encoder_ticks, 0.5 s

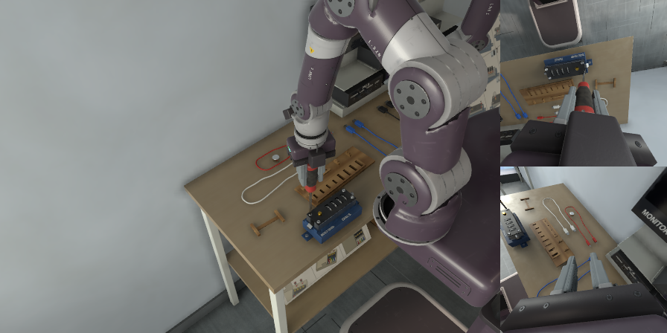R joints 27 9 56 106 99 46 -11, 408 -191 218, 52 53 -67, 84 -45 29, 26. L joints 0 7 38 121 -1 15 160, 319 190 211, 0 0 -100, 36 93 1, 30. Torso joints 817. Base. Camera -156 618 940, 60 -34 -73, -59 -80 -11
2358,2154,2684,3251,3173,2566,1919,26,2051,2123,2475,3424,2037,2214,3865,30,817,0,0,2048

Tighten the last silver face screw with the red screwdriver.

2358,2155,2683,3251,3173,2566,1920,26,2052,2129,2477,3422,2044,2207,3713,0,816,0,0,2048
